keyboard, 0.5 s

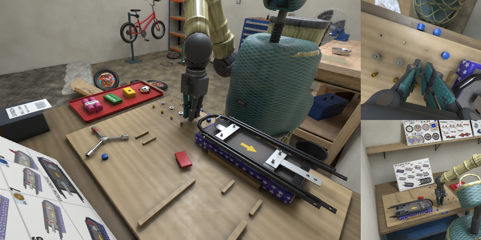R 59 366 586, 0 100 0, 70 0 -72, 13. Camera 415, 3 56 83, 100 -5 0

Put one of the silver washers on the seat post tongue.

> d25 r73 s25 x1
